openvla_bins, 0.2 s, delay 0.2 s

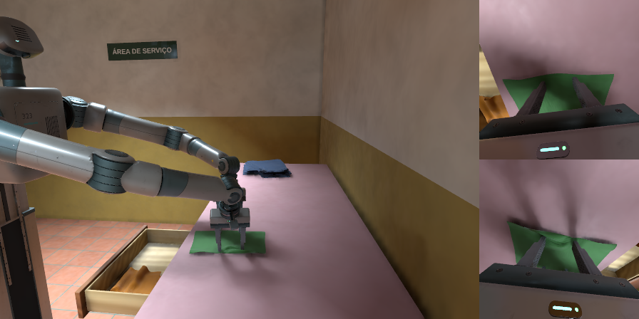R -31 310 1063, 1 83 56, -100 2 -2, 69. L -38 281 1196, 2 100 6, 100 -2 2, 69. Base. Camera 1371, -2 -98 -22

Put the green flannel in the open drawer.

128 128 128 128 128 128 138 128 130 128 128 128 128 137 128 128 128
